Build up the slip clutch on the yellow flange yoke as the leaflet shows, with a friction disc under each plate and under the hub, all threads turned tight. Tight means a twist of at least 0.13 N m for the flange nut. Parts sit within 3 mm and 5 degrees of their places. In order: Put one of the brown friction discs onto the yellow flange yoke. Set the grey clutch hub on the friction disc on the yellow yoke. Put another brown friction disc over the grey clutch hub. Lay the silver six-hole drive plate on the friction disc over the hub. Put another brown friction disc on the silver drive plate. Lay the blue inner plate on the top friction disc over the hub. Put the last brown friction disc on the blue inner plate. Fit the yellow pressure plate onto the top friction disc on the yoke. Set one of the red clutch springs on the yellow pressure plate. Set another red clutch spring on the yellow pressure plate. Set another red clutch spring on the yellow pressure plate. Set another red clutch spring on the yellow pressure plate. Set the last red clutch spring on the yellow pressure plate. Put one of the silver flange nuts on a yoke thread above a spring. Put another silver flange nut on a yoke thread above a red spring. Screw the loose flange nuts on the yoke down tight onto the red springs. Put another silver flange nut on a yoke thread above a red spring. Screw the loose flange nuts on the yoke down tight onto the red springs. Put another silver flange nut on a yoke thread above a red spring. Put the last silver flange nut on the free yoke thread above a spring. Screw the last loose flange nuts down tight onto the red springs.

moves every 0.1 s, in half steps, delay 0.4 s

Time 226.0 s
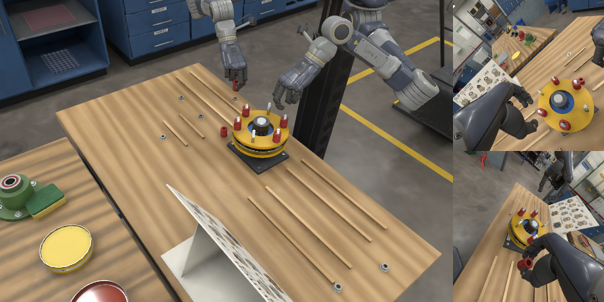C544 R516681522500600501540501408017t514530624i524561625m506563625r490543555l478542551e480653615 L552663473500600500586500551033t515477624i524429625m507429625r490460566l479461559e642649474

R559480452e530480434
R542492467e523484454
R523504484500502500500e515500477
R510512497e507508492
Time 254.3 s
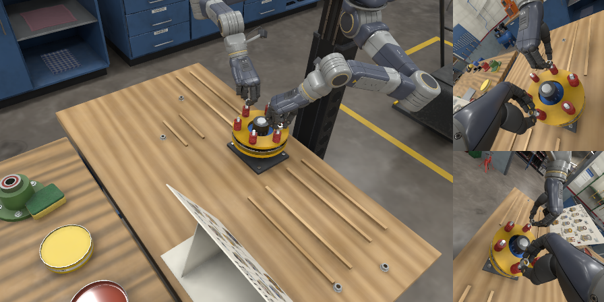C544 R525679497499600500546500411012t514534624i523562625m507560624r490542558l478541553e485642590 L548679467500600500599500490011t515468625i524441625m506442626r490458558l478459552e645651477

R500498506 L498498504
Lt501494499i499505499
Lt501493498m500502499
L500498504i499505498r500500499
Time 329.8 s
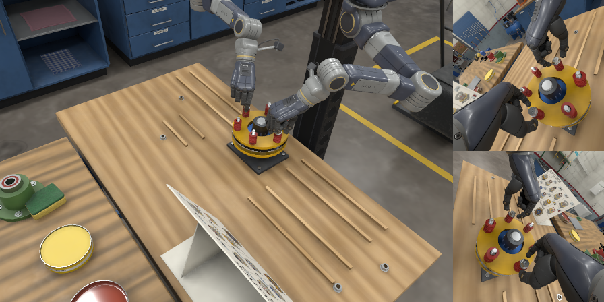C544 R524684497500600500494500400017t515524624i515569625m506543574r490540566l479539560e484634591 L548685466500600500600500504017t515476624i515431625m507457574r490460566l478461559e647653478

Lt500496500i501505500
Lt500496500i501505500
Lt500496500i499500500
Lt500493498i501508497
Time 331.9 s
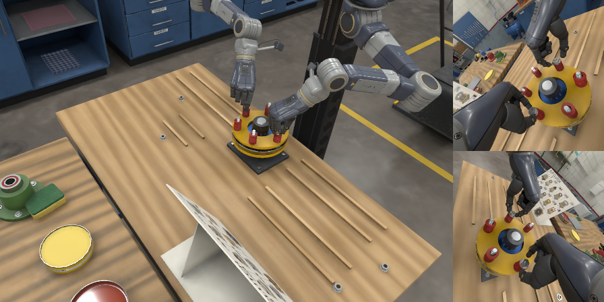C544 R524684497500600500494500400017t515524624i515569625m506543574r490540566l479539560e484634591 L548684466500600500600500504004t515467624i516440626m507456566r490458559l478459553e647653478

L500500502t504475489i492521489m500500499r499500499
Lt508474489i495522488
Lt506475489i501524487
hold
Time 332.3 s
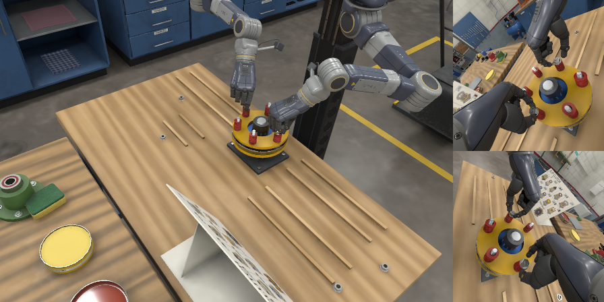C544 R524684497500600500494500400017t515524624i515569625m506543574r490540566l479539560e484634591 L548684466500600499600501505002t516466624i525442625m507456567r490458559l478459553e648653479

Lt500477489i504524487m500499499
hold
Lt500475488i504525486r500499499l500499499
Lt500475487i504526485m500500499
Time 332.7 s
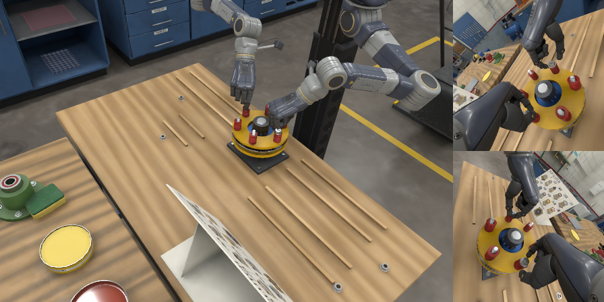C544 R524684498500600499494499400017t515524624i515569625m506543574r490540566l479539560e484634591 L547685470500600501600500503000t519460622i518446624m507456566r490458559l478459553e647653479

Lt500474486i504527484r500499499
Lt500473486i504528484r500500499
Lt500472485i505529483l501500499
Lt500471484i505529482m500500499r500500499
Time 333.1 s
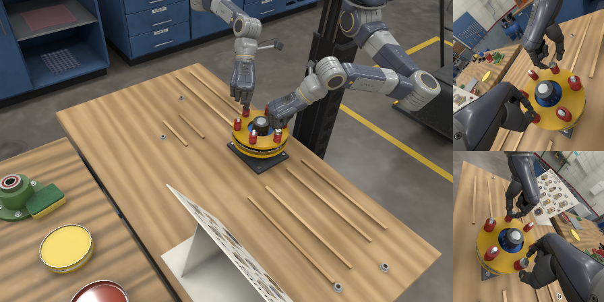C544 R524684498500600499494499400017t515524624i515569625m506543574r490540566l479539560e484634591 L547685469500600501600500503000t519460623i518447624m507455565r490458558l478459553e647653478

Li505528482
L504500498500500500500i506529481
Lt498479487r500499499
Lm500500499
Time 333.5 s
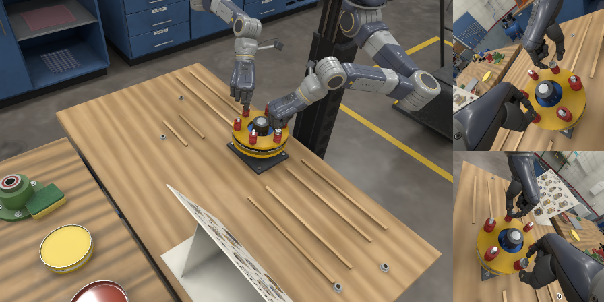C544 R524684498500600499494499400017t515524624i515569625m506543574r490540566l479539560e484634591 L547684469500600501600500503000t521453620i518449624m507455564r490458557l478458552e647653478

hold
L502498504500500500500
hold
Lt497478487i507530481
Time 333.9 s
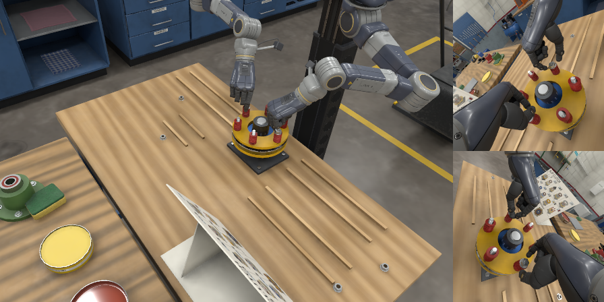C544 R524684497500600500494500400017t515524624i515569625m506543574r490540566l479539560e484634590 L546685470500600502600500502000t523451619i517449623m507455564r490457557l479458551e647654478

Lt497478486i506529481
L500498502t497479486
L500498504i506528482
Lt497480486
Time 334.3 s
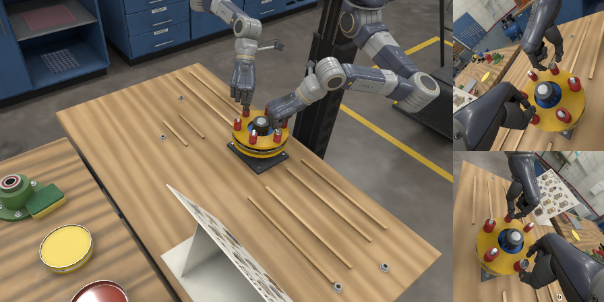C544 R524684497500600500494500400017t515524624i515569625m506543574r490540566l479539560e484634590 L547685470500600503600500502000t524451619i517449623m507455563r490457556l479458551e647654478

Lt497481486i505527483
Li505526483
Lt498483487i504525484
Lt498494494i501513493m500500502r500501502l500500501
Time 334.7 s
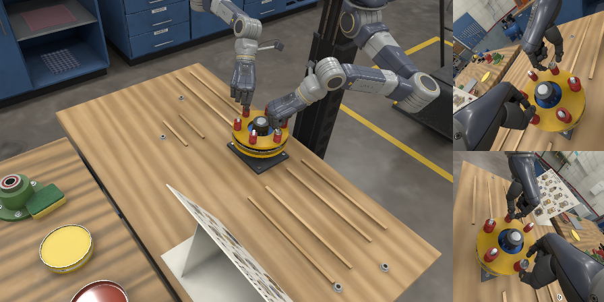C544 R524684497500600500494500400017t515524624i515569625m506543574r490540566l479539560e484634591 L547685470500600503600500502000t525451618i517449623m507455563r490457556l479458551e647654478

Lt495515502i497490503m499501507r500501503l500501503
Lt494525504i492477506m499503509r500502508l501502507
Lt494524504i487475505m500501508r500502507
Lt494514502i494486501m500499505l500501504
Lt495505502m500499502r500500502l500500502
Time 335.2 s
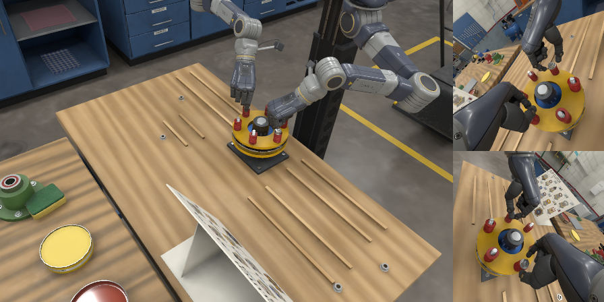C544 R524684497500600500494500400017t515524624i515569625m506543574r490540566l479539560e484634591 L547685470500600503600500502000t528454617i522450623m507455563r490457557l478458551e647654478

Lt495500502i499499500
Lt498498501r500500501
Lt499498501
Lt499498501
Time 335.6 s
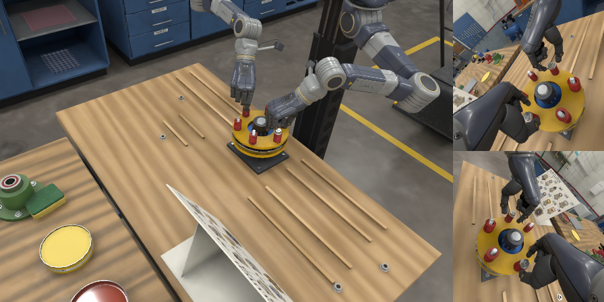C544 R524684497500600500494500400017t515524624i515569625m506543574r490540566l479539560e484634591 L547685470500600503600500502020t522478621i514428628m506457573r490460564l479461558e647654478

hold
hold
Lt500499500
hold
hold
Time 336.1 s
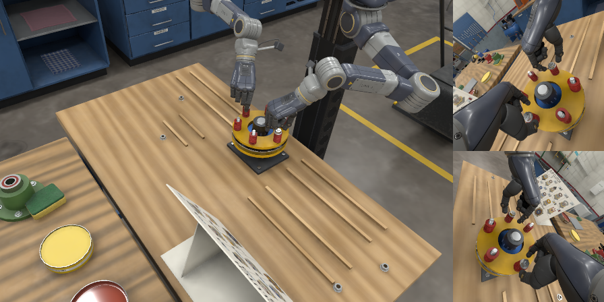C544 R524684497500600500494500400017t515524624i515569625m506543574r490540566l479539560e484634591 L547685470500600503600500502022t516478624i513425628m506457574r490460566l479461559e647654478

hold
hold
Lt500499501
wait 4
Lt499500500
hold
hold
hold
L502498500
L505496492496498500500
L507496482494496500500
L505496488
L502498498498498498500
L500498502
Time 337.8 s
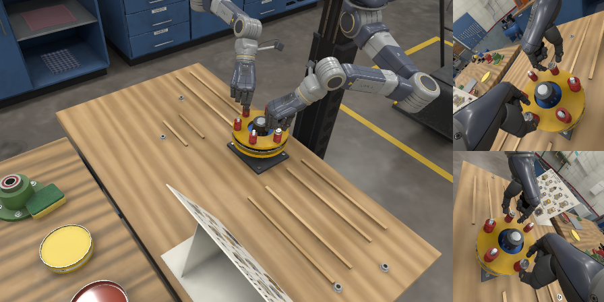C544 R524684497500600500494500400017t515524624i515569625m506543574r490540566l479539560e484634591 L547685470500600502600500502020t515476625i513425628m506457574r490460566l479461559e647654478

hold
hold
hold
hold
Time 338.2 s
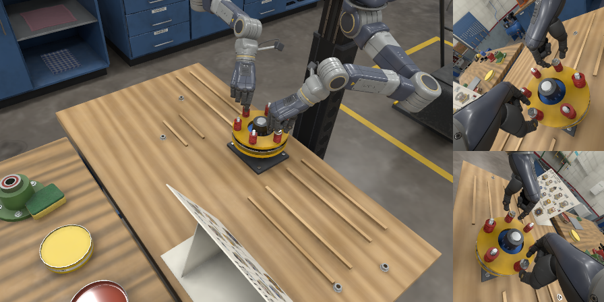C544 R524684497500600500494500400017t515524624i515569625m506543574r490540566l479539560e484634591 L548684467500600500600500504020t515476625i513425628m506457574r490460566l479461559e647653478

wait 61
L502498502500498502500
L502500502500494502500
L500500502500488500500
L500498502500484500500
L500498500500484500500
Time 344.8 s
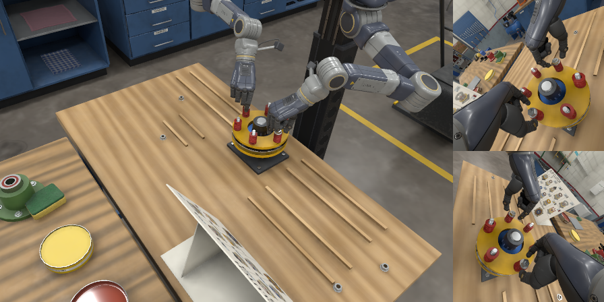C544 R524684497500600500494500400017t515524624i515569625m506543574r490540566l479539560e484634591 L548684467500600500600500504020t515476625i513425628m506457574r490460566l479461559e647653478

L500500500498484500500
L500500502498488500500
L502498502500492500500
hold
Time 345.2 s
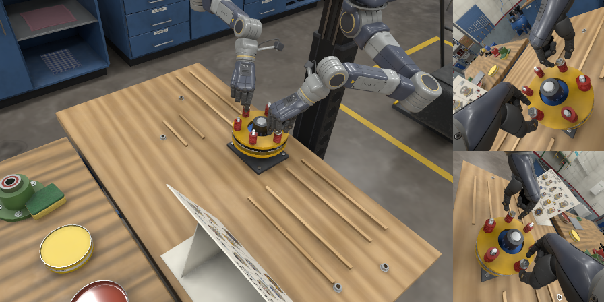C544 R524684497500600500494500400017t515524624i515569625m506543574r490540566l479539560e484634591 L548684466500600500599500514020t515476625i513425628m506457574r490460566l479461559e648654479

hold
L500500504
hold
hold
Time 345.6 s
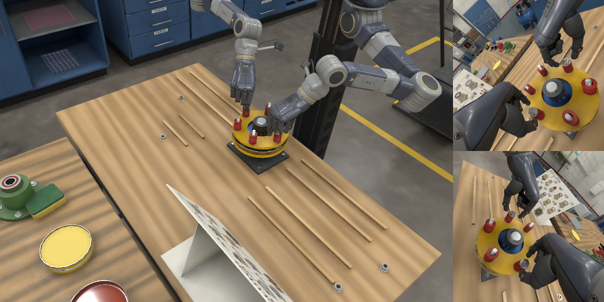C544 R524684497500600500494500400017t515524624i515569625m506543574r490540566l479539560e484634591 L548684466500600500598500522020t515476625i513425628m506457574r490460566l479461559e648654479

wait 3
Lt500497500i500507500
Lt500495500i501519498
Lt500495500
Lt500495500
Lt500496500i500505499
